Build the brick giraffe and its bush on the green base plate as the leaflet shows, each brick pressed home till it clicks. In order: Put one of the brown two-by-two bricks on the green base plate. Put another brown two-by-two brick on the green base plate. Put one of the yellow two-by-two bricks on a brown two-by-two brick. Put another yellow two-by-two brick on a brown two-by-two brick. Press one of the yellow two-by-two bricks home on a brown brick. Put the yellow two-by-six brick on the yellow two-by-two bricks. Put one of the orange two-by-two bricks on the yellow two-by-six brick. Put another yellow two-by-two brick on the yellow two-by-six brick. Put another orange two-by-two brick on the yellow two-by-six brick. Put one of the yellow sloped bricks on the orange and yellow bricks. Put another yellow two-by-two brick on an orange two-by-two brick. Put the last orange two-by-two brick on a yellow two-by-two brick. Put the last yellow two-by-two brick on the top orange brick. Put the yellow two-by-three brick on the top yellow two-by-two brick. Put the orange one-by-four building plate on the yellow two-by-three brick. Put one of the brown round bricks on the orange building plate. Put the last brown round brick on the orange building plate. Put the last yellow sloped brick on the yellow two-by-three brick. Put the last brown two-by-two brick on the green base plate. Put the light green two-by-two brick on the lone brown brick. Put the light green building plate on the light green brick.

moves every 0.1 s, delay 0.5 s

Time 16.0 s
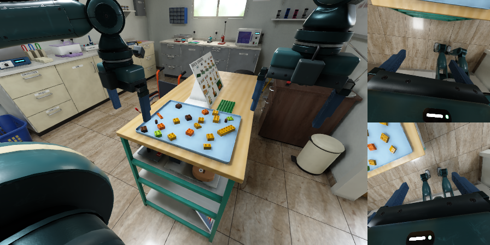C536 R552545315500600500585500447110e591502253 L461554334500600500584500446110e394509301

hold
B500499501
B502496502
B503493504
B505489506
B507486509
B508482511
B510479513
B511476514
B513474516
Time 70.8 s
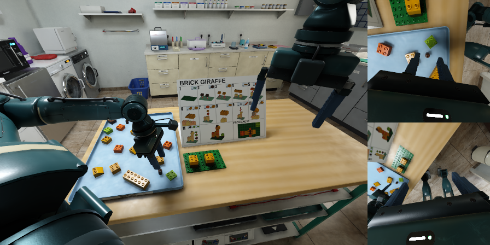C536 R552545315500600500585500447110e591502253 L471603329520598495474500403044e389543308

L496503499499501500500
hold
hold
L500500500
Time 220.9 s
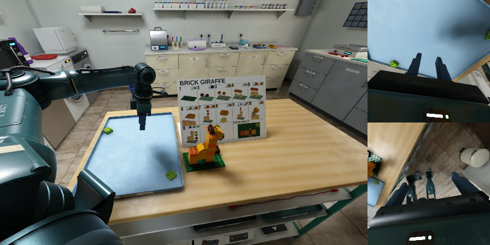C536 R593545283500600501585500447110e618510215 L450592369480598494528500404037e406535324

L454513521500525500500
L456514523500524501500
L460514523501522501500
L470513519501516501500
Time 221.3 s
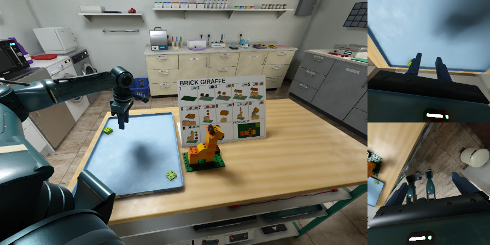C536 R593545283500600501585500447110e618510215 L428597376479598502490500400037e396539316

L480512513500508500500
L492507507500503500500
L498502503
hold
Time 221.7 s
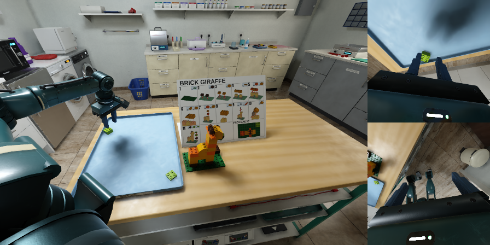C536 R593545283500600501585500447110e618510215 L406603386482598510452500412037e391542311

L500500500
hold
hold
L500501500
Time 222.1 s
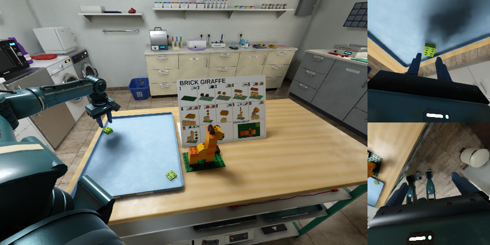C536 R593545283500600501585500447110e618510215 L401606390482598511446500416037e392542312

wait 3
L500509499
L500518499
L499522499
L500520500
L500514500
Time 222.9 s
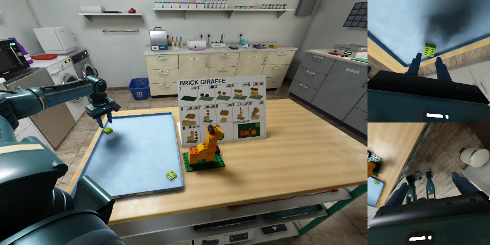C536 R593545283500600501585500447110e618510215 L401607390482598511446500416037e392542312

L500507500
hold
hold
L500500500500500500464
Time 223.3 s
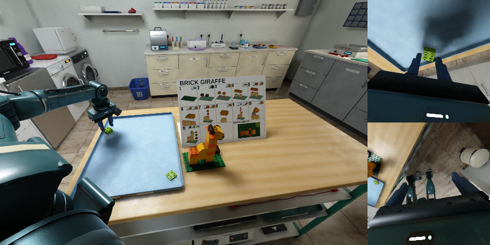C536 R593545283500600501585500447110e618510215 L401613389482598511446500416037e393543312

hold
hold
hold
hold
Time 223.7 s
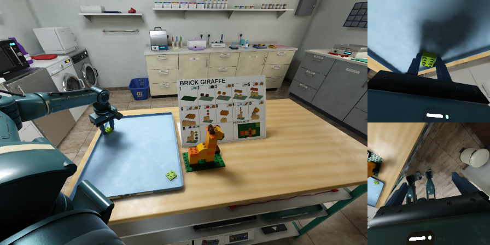C536 R593545283500600501585500447110e618510215 L401617389482598511446500416037e393543313

hold
L510489493500498500500
L522478485500495500500
L533475479500486500500
L540480476500477499500
L546484475500473499500
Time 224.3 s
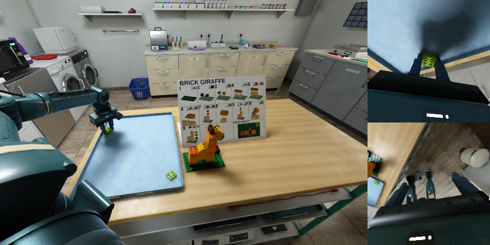C536 R593545283500600501585500447110e618510215 L401617389482598511446500416031e393543313

L549486475499472499500
L550487477499472499500
L551489479499472500500
L552490481499473500500e522491521
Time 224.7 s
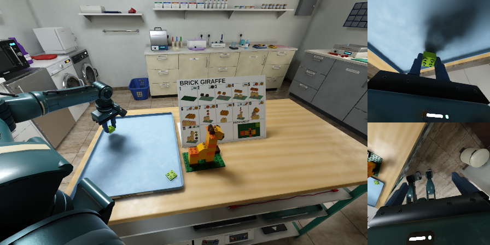C536 R593545283500600501585500447110e618510215 L409610384481598510455500411031e391543311

L553490482500473499500e525489522
L553490483500472499500
L552492485499472499500
L554493487499472499500
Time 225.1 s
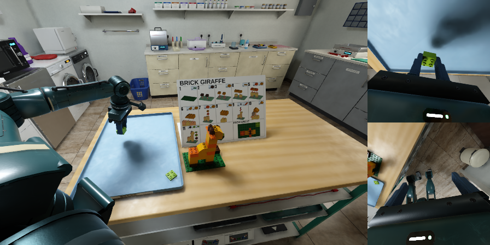C536 R593545283500600501585500447110e618510215 L430603374479598502494501400031e395542315

L555493489500473499500
L555494490500473499500
L555495492500472500500e539492517
L556496494500472500500
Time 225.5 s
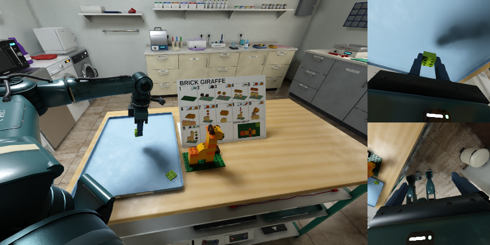C536 R593545283500600500585500447110e618510215 L452598366480598493534501406031e405538324

L556497496501473499500
L556500497500473499500
L556501499500473499500
L556504500500473499500e543500505
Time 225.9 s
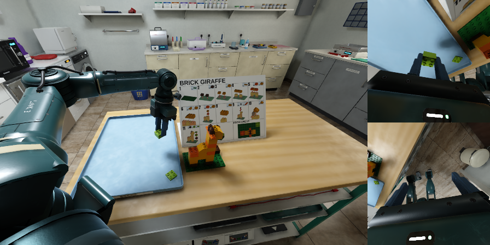C536 R593545283500600501585500447110e618510215 L479595361485598484573500431031e424535335

L555508502501473499500
L549516503501474500500
L542524502500476499500
L526527500500483499500
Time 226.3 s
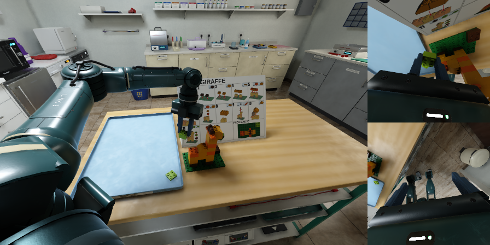C536 R593545283500600501585500447110e618510215 L501594359491598481592500461031e438534339

L511525498501491499500
L502517498
L500509499
hold
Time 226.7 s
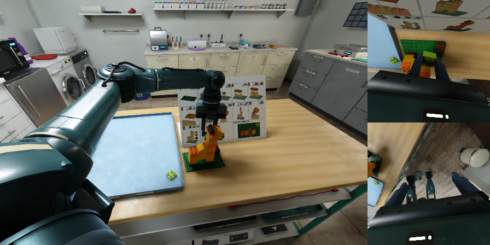C536 R593545283500600501585500447110e618510215 L527599360500598479600501505031e461538340

hold
hold
hold
hold
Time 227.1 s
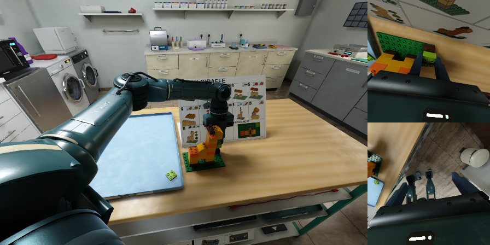C536 R593545283500600501585500447110e618510215 L532608359504598479598500518031e463542340

L499499500
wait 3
L500501501499500501500
L499503501498500501500
L499504500
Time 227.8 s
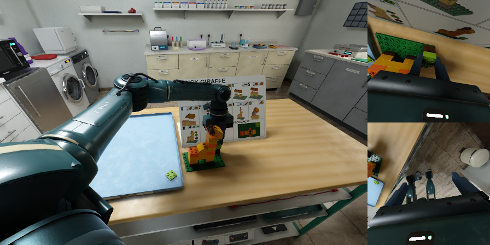C536 R593545283500600501585500447110e618510215 L532608359504598480598500518031e462542340

L499504500
L500504500
L500504500
L500508499e502499500
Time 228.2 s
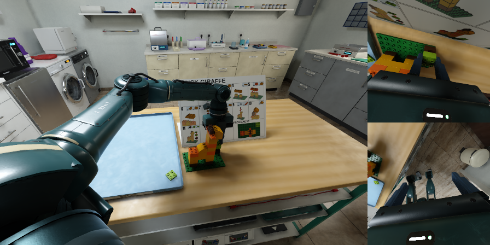C536 R593545283500600501585500447110e618510215 L532608360503598479598500517031e463542340

L500514499e504501500
L500515499501500501500e503507500
L500514499e501507500
L500510499500500501500
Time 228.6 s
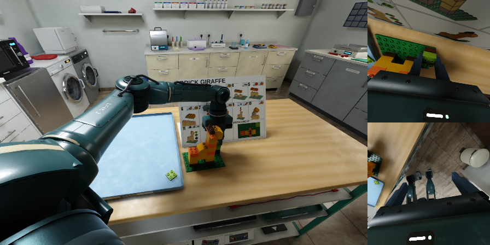C536 R593545283500600501585500447110e618510215 L531610360503597478598501517031e463543340

L500506499499500500500
L500505500
hold
hold
